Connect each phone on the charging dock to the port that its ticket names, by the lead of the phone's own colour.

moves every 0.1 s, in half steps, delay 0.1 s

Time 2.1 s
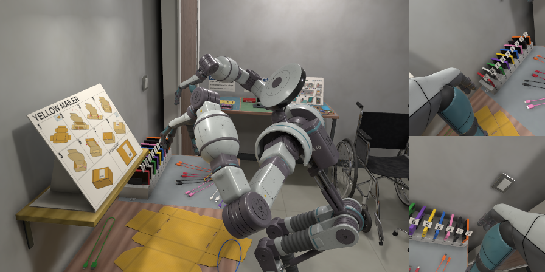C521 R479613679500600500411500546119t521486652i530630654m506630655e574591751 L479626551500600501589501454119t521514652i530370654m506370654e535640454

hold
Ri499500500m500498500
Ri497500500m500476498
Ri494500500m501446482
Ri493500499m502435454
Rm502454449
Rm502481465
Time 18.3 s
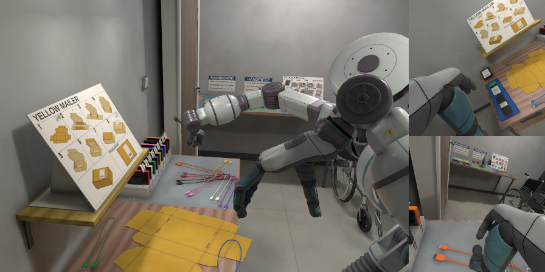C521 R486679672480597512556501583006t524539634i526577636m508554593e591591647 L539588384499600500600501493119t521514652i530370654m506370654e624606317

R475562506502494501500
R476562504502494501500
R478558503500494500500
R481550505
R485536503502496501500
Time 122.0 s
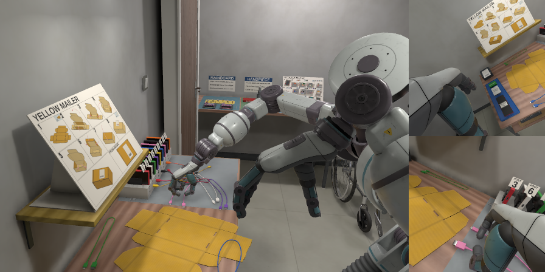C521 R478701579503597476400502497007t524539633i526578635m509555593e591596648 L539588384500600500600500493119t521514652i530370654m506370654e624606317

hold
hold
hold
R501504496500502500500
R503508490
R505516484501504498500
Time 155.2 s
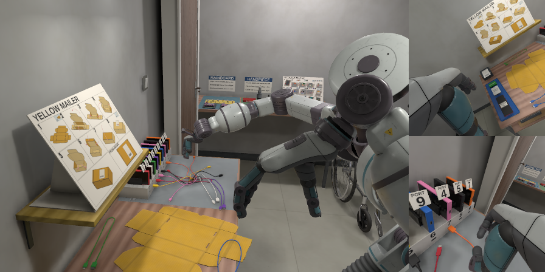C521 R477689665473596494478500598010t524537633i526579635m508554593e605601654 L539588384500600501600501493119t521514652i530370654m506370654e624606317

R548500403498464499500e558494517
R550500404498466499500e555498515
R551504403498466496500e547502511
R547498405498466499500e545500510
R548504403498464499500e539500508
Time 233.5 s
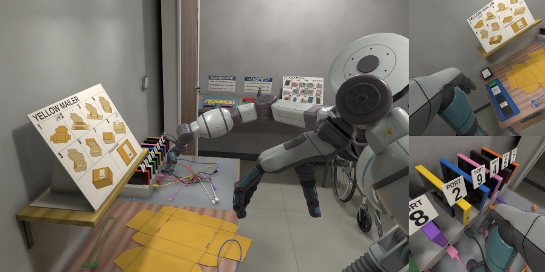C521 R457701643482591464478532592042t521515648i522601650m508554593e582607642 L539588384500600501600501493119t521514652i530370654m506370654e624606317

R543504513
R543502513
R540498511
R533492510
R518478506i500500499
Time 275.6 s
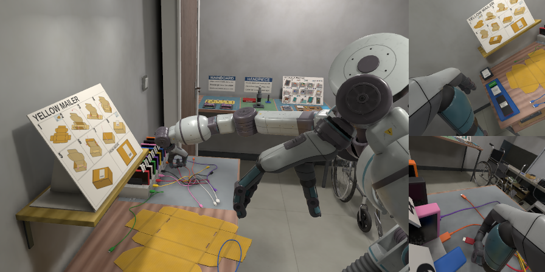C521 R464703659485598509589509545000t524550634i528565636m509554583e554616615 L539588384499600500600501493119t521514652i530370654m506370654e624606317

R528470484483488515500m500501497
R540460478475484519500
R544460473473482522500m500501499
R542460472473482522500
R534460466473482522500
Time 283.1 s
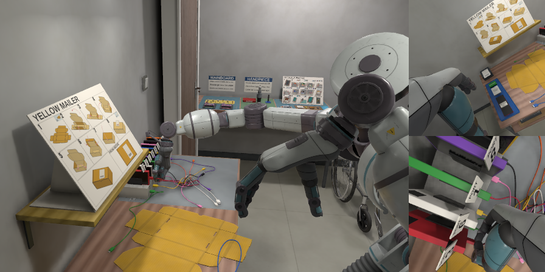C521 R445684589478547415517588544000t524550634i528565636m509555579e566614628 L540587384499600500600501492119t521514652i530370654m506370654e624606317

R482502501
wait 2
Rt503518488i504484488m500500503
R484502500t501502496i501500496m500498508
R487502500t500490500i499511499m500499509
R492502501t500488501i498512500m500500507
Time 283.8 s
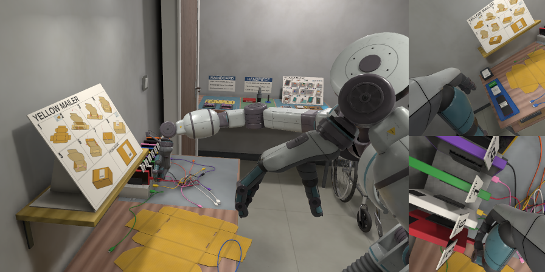C521 R445684589477547415517588544000t524550634i528565635m509555581e566614629 L540587384499600500600501492119t521514652i530370654m506370654e624606317

R498502503t500488501i498511501m500500503
R506502502t500495500i499505501m500500505
R512498501t500500499i500500501
R510496503500498500500
R506496505503494500500
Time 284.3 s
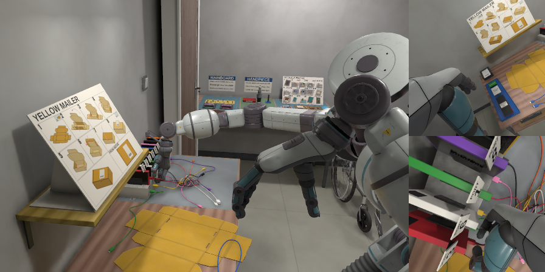C521 R445685589477547415517588544008t524538633i526579635m509554591e567613630 L538588384500600500600500493119t521514652i530370654m506370654e624606317

R504494511506490499500
R506488518510482500500
R510484526514474501500
R513474525516468502500
R516466522518466504500
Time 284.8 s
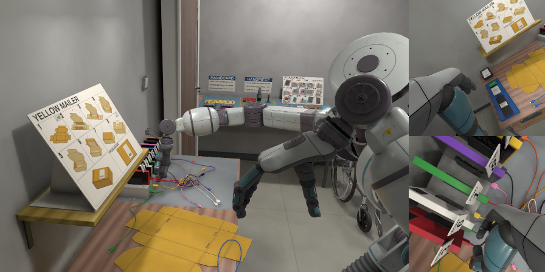C521 R448682593488552416511585551007t524539633i526578636m509554593e566611629 L539588384500600500600501493119t521514652i530370654m506370654e624606317

R520460516519466505500e496462505
R524456511519466505500
R536462503518466506500
R548478497518466506500
R562492492517466508500
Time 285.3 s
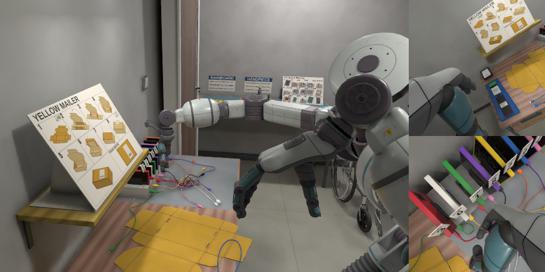C521 R455673597510565425489576564007t524539633i526578636m509554593e567603631 L539588384500600500600500493119t521514652i530370654m506370654e624606317

R570500489514466511500
R574502487513466513500
R574504487511466511500
R575504485513468510500
R575506485513468513500e558490536
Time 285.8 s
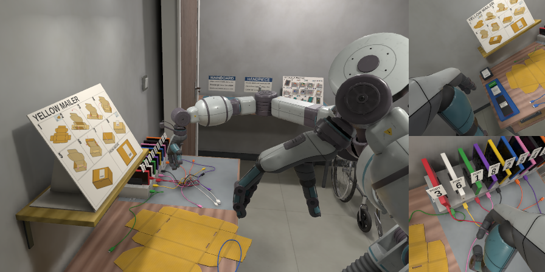C521 R473673595523576440462564567007t524539633i526578636m509554593e582600642 L539588384500600501600501492119t521514652i530370654m506370654e624606317

R575504485513466513500e558488533
R575504485510466513500
R575502485507466513500
R577508486506466515500
R574506487506466515500
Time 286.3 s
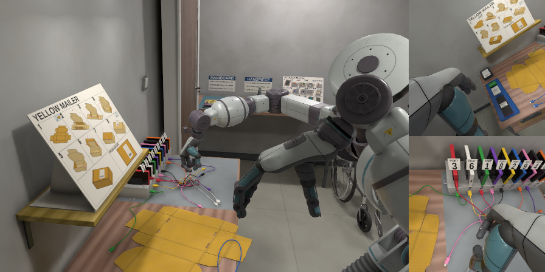C521 R493674592529585457436551558007t524539633i526578636m509554593e598599651 L539588384499600501600501492119t521514652i530370654m506370654e624606317

R574504487505466517500
R572504485505466517500
R572508485505468517500
R561514487504468518500
R547522491502466517500
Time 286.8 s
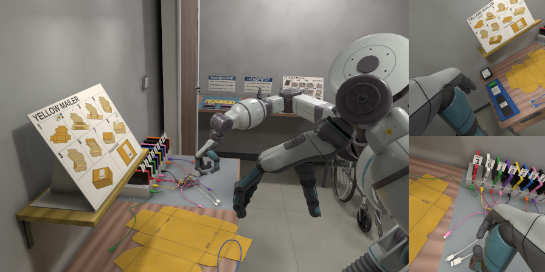C521 R512676589526592471414536537007t524539633i526578636m509554593e617600658 L539588384499600501600501492119t521514652i530370654m506370654e624606317

R526532495499466517500e542498508
R511542499496466518500e532500505
R500548500494468518500
R499552502494468518500
R499550502495468519500
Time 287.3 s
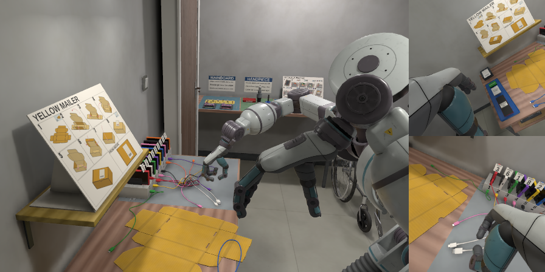C521 R518685588519596477403521509007t524539633i526578636m509554593e628601660 L539588384499600501600501493119t521514652i530370654m506370654e624606317

R499548502496468518500
R499548502495468516500
R498544499495470516500
R499534502496478512500
R500522500498488509500
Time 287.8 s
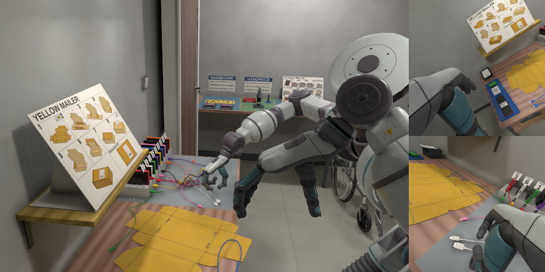C521 R518696588512597478402508482007t524539633i526578636m509554593e631604660 L539588384499600500600501493119t521514652i530370654m506370654e624606317

R500512500499494504500
hold
hold
R500500500
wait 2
R502504497
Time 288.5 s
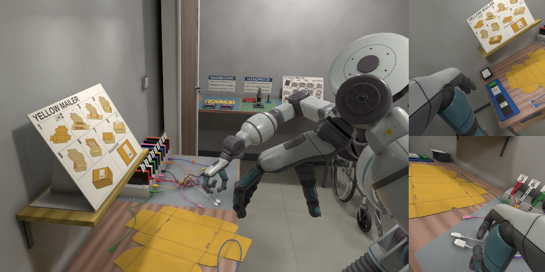C521 R518700588508597478404502473007t524539633i526578636m509554593e630604660 L539588384499600500600501493119t521514652i530370654m506370654e624606317

R505508491
R509516482
R512522479
R511524483497500500500
R506522489
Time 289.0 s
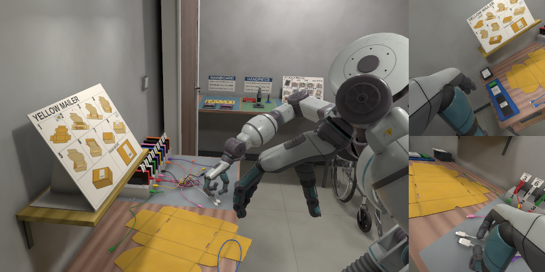C521 R520703585508597478404502473007t524539633i526578636m509554593e630605660 L539588384499600500600501493119t521514652i530370654m506370654e624606317

R502520494
R500518497
R500512500
R500506500
R503504500
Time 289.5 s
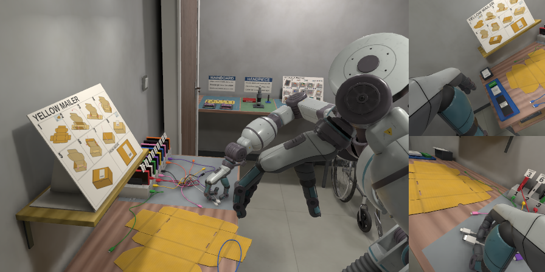C521 R520708583508597476404502473006t524539633i526577636m509554593e628607660 L539588384499600500600501493119t521514652i530370654m506370654e624606317

hold
Ri500499500
R500504500
R500504500501500498500t500501501i500498500
R500508500t500505501i501495500
R503512500
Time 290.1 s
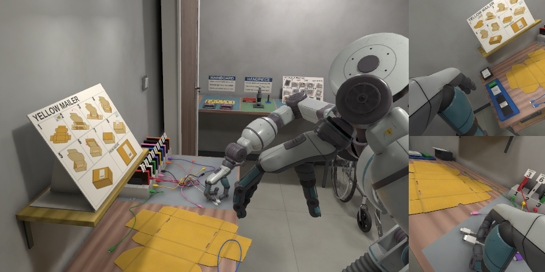C521 R520708583508597476404501473006t524539633i526577635m509554593e628607660 L539588384499600500600501493119t521514652i530370654m506370654e624606317

Rt500504500i501495500
Ri500495500
Rt500502500i500495500
Rt500498500i500499500
Rt501508496i502490495m500500498
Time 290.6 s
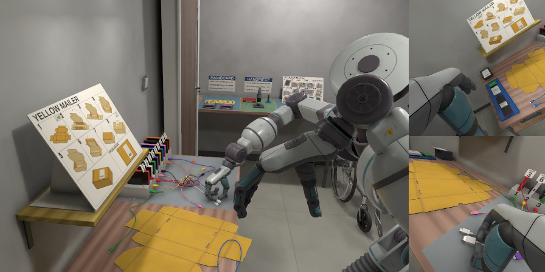C521 R520708583508597477404501473000t524544633i527572636m509554593e628607659 L539588384499600500600501493119t521514652i530370654m506370654e624606317

Rt503518491i504482490m500499496
Rt504524486i505477485
Rt503521488i504481488m500500496
Rt503520489m500500496
Ri504481488m500500496
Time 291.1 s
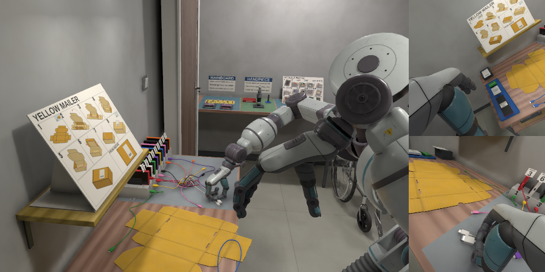C521 R520709583508597477404502473000t525549631i528566633m509553589e628607659 L539588384499600500600501493119t521514652i530370654m506370654e624606317

R502504501t503521488i504480487m500500496
R500500500m500500496
R496488502500504500500t503521487m500500496
R486476505500510500500t503522487i504479486
R471460511500520500500t503521488i504480487m500501497
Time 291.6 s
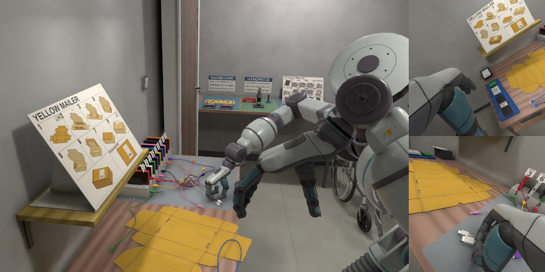C521 R520708583508597477403502474000t525550632i528565634m509554582e628607660 L539588384499600500600501493119t521514652i530370654m506370654e624606317

R458452515500528500500t502517490i503483489m500501497
R451448520500536500500t502514492i503485492m500501497
R449450523500538500500t501513493i502487493m500501498e484490498
R449456533499540502500t502516491i503484491m500502499
R451464543499540502500t503519489i504482488m500501500
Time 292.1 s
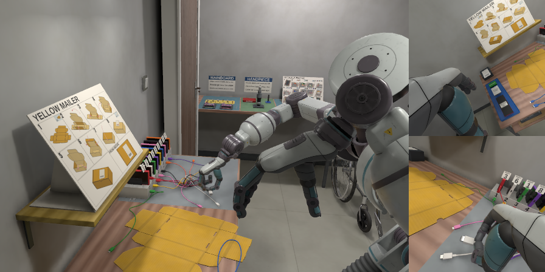C521 R509696587502597475400502500000t525549633i528565635m509555577e627605659 L539588384499600500600501493119t521514652i530370654m506370654e624606317

R455472554500538500500t503522487i504480486m500500501
R458474561500538500500t504524485i505478484
R458476564500540500500
R459478565500540500500t504524484
R461478563500538500500t504525483i505476482
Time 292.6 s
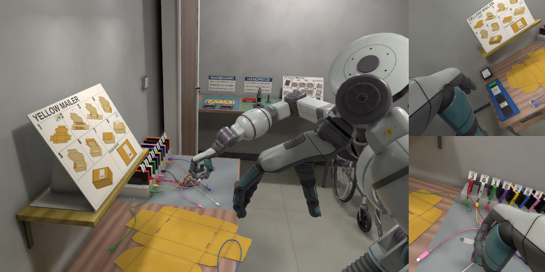C521 R497688601493596475406502535000t525550634i528565636m509556578e624605659 L539588384499600500600501492119t521514652i530370654m506370654e624606317

R461480566502538501500
R464488566502540501500
R467498568502540501500i505476482e478498496
R471510569500540500500e472498493
R473516573500540500500
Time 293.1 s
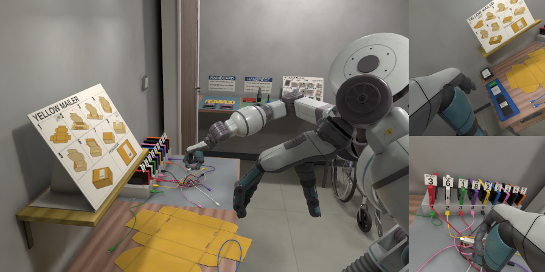C521 R487685618484596478424502565000t525550634i528565636m509556578e620605658 L539587384499600500600501493119t521514652i530370654m506370654e624606317

R476520573502538501500
R476518573502538501500
R476520573502540501500
R473520570500540500500
R468524567500540500500
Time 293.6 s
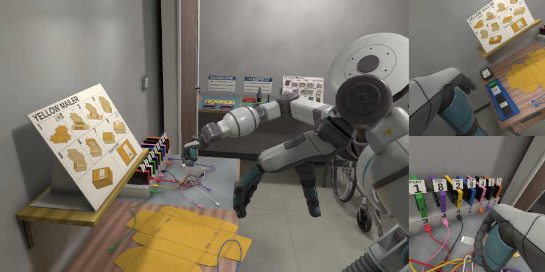C521 R480689638477596484451502587000t525550634i528565636m509556578e613607656 L539587384499600500600501492119t521514652i530370654m506370654e624606317

R465526564502538501500
R459532562503538500500e436514475
R454534555502540501500
R453534544502540501500
R456534534502538501500
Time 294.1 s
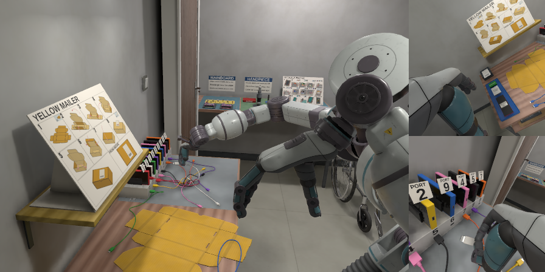C521 R470695655472596493484503599000t525550634i528565636m509556578e599610651 L539587384499600500600501493119t521514652i530370654m506370654e624606317

R457530522503534500500
R465526513501528498500
R476520504501518498500
R488514503502510501500
R494506501t504523485i505478484
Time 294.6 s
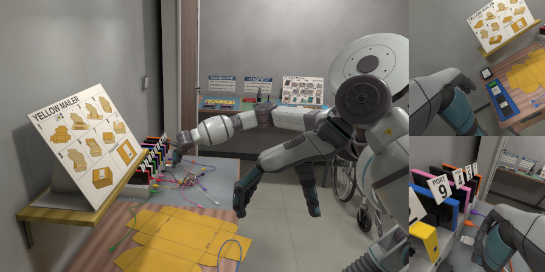C521 R460703661471596501512503599000t525550634i528565636m509556578e583616641 L538588384499600500600501493119t521514652i530370654m506370654e624606317

Rt503520488i504481487m500501499
Rt502516490i503484489m500501498
Rt502512493i503488492
Rm500499500
Rm500499501
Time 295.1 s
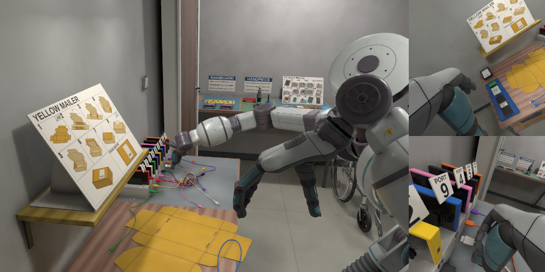C521 R459703661471596502513502599000t524550634i528565636m509557576e581617640 L539588384499600500600501493119t521514652i530370654m506370654e624606317

Rm500500502
hold
Rm500500501
hold
hold
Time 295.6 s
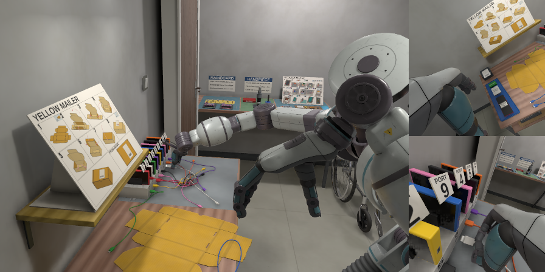C521 R459703661471596502513502599000t524550634i528565636m509556578e581617640 L539588384499600500600501493119t521514652i530370654m506370654e624606317

hold
R500500500494500498500
R502500501488498496500
R500500503479498494500
R500498503471498492500
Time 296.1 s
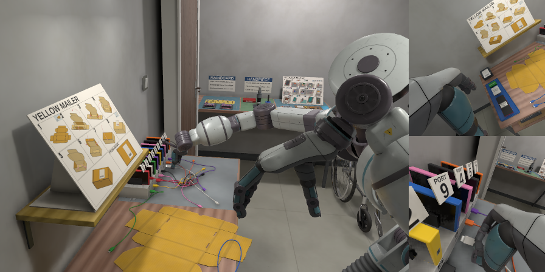C521 R459703661472596498513506599000t524550634i528565636m509556578e581617640 L539588384499600500600501493119t521514652i530370654m506370654e624606317

R500498500466498491500t502514492i503487491
R500498500466498491500
R500498500466498491500i503487492
R499498502468498493500
R500500500477498494500t502516491i503484490
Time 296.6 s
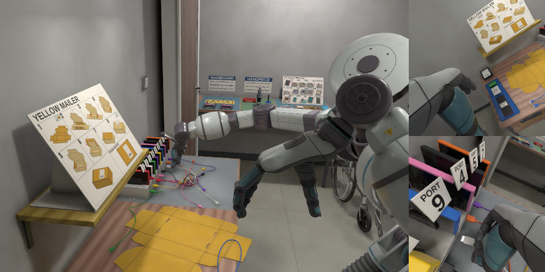C521 R460703660480593471513532594000t524550634i528565636m509556578e580617639 L539588384499600500600501493119t521514652i530370654m506370654e624606317

R498500499487500497500
R500498500494500498500t502512493i503488492
hold
R500500500t502513493
hold
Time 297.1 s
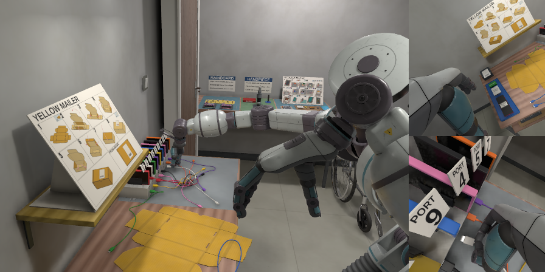C521 R460703659483590459514543589000t524550634i528565636m509556578e577618637 L539588384499600500600501493119t521514652i530370654m506370654e624606317

hold
hold
R496500502501500498500
R495502503500500497500
R492502501500500497500
R490502503
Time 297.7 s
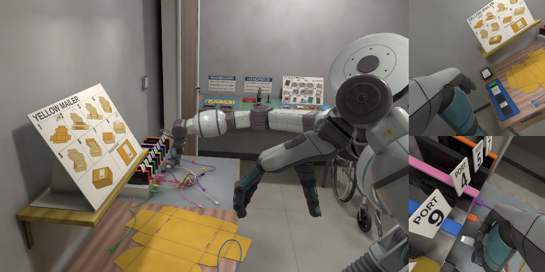C521 R459703659484590460514543589000t524550634i528565636m509556578e576618636 L539587384499600500600501493119t521514652i530370654m506370654e624606317

R489500501
R490500503t502514492i503486491
R491498498501504498500t503516490i504484489
R492498497501508498500t503519488i504482487
R491498495500512497500t504521487i505480486
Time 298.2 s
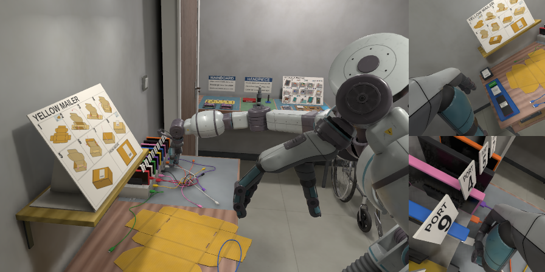C521 R457703660484590460516542589000t524550634i528565636m509556578e573618633 L539588384499600500600501492119t521514652i530370654m506370654e624606317

R491500495500512497500t504523485i505478484
R489500494500510497500t505525483i506476482
R491500495500508497500
hold
hold
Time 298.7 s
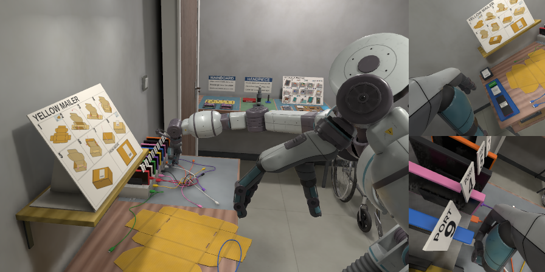C521 R456703659483591461525542587000t524550634i528565636m509556578e569618630 L539587384499600500600501492119t521514652i530370654m506370654e624606317

hold
R491500498
R487500497
R484500498
R481502498
R478502498
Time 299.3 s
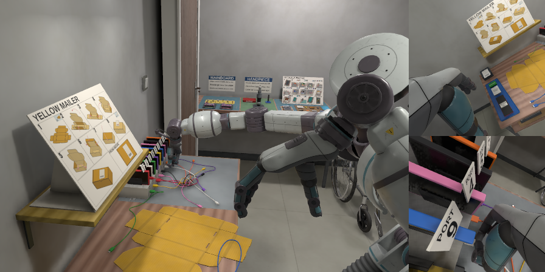C521 R456703659483591462526542587000t524550634i528565636m509556578e568618630 L539587384499600500600501492119t521514652i530370654m506370654e624606317

R478502498
R480502497500500500500
R481502498
hold
hold
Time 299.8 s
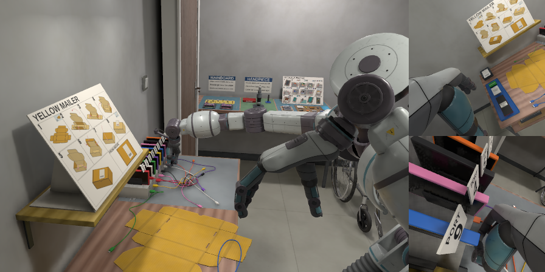C521 R454702659482591462526542587000t524550634i528565636m509556578e566619628 L539587384499600500600501492119t521514652i530370654m506370654e624606317

hold
Rt504522485i505479484m500500501
R483502499t502510492i502491492m500499506
R487502500t500494499i499506498m499498512
R492502501t500489501i499512500m499500510
R498500503t500488501i498512501m500500503
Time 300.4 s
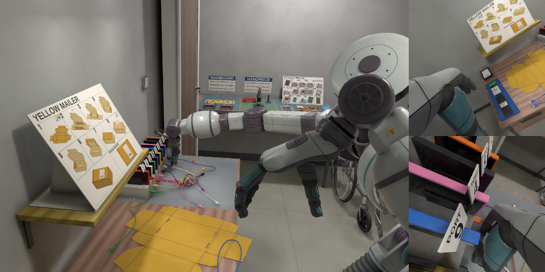C521 R454703659482591462526542587000t524550633i528567635m509554585e567619628 L539587384499600501600501493119t521514652i530370654m506370654e624606317

R502500501t502489501i499510501m500500503
R506498502t503491501i499507501m500500503
R508496506500498500500t501499500i499506500
R509490507500494500500t499503500
R509482507501486498500i499503501m500500501
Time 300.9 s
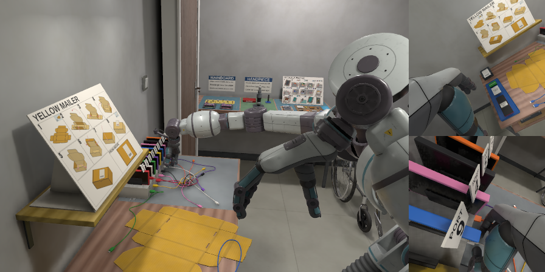C521 R454702658482591462525542587011t525536633i526579635m508555592e568618629 L539588384500600501600501493119t521514652i530370654m506370654e624606317

R514468508504476498500t500502500i500501501
R516456502506468499500
R520440490507464501500i500497500
R520430480506462502500i500496500
R524426473506462502500
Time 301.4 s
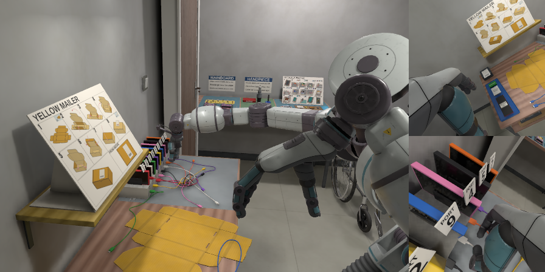C521 R458693659491592463506538592008t524539633i526581636m508555593e575613636 L539588384500600500600500492119t521514652i530370654m506370654e624606317

R526430467506462502500e547462537
R532446456507462501500
R539462447504460501500
R546482435503460502500
R550492430505462504500
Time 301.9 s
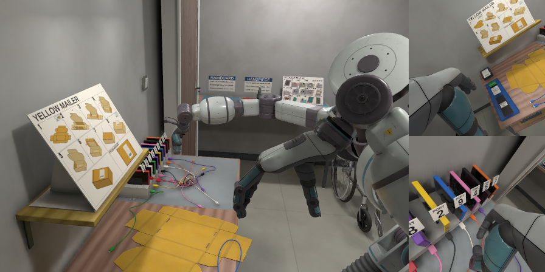C521 R466678649502595468473531591007t524539633i526578636m508555593e589605646 L539588384500600501600500493119t521514652i530370654m506370654e624606317

R552500427505462504500
R552502427503462502500
R552502427503462502500
R552502427503462502500
R552500427502462504500
